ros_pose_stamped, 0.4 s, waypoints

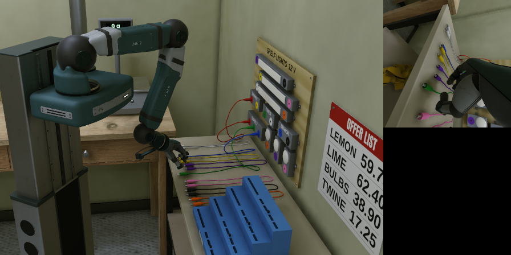R 268 326 46, 61 12 -78, -15 99 3, 12, tips 17 28 107, 18 66 107, 6 43 74. Base. Camera 879 -1002 854, -37 83 -41, 91 41 2
pose: {position: {x: 0.2682, y: 0.3258, z: 0.0458}, orientation: {x: -0.067, y: 0.941, z: 0.040, w: 0.330}}
gripper: {position: 0.0120}
thumb: {thumb_x: 0.0173, thumb_y: 0.0278, thumb_z: 0.1065}
index: {index_x: 0.0176, index_y: 0.0663, index_z: 0.1072}
middle: {middle_x: 0.0063, middle_y: 0.0434, middle_z: 0.0743}
base: {forward: 0.0000, left: 0.0000, turn_left: 0.000}

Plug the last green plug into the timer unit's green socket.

pose: {position: {x: 0.2643, y: 0.3206, z: 0.0353}, orientation: {x: -0.099, y: 0.929, z: 0.037, w: 0.356}}
gripper: {position: 0.0122}
thumb: {thumb_x: 0.0172, thumb_y: 0.0279, thumb_z: 0.1069}
index: {index_x: 0.0175, index_y: 0.0663, index_z: 0.1072}
middle: {middle_x: 0.0063, middle_y: 0.0434, middle_z: 0.0744}
base: {forward: 0.0001, left: 0.0000, turn_left: 0.000}
